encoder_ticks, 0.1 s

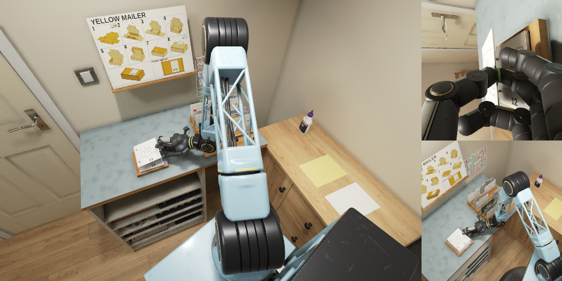R joints 33 54 5 126 110 65 -6, 678 -59 98, 72 60 -36, -21 -30 -93, 0, tips 0 -4 173, 30 19 178, 0 15 176, -30 -25 119. Torso joints 617. Camera 1 154 906, 51 -41 -76, -63 -78 0
2424,2662,2108,3477,3305,2788,1976,0,0,-4,173,30,19,178,0,15,176,-30,-25,119,617

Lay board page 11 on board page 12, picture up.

2420,2666,2105,3476,3312,2780,1966,0,0,18,158,30,18,178,0,-9,166,-30,-25,119,617
